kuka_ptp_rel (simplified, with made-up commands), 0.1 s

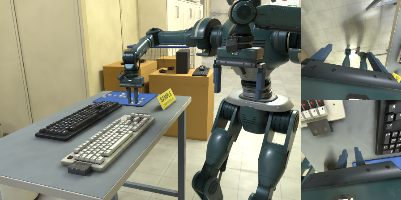R joints 59 91 -75 115 -96 76 -1, 337 -436 56, 0 0 -100, 44 -90 0, 23. L joints 101 38 -88 92 -81 98 -125, 489 170 228, 0 0 -100, 0 -100 0, 110. Torso joints 388. Base. Camera 1171 508 419, -68 -68 -28, -70 72 -3

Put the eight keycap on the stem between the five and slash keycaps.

R: PTP_REL {A1 -1.06, A2 3.27, A3 -1.02, A4 -0.65, A5 1.23, A6 -2.52, A7 -4.05}
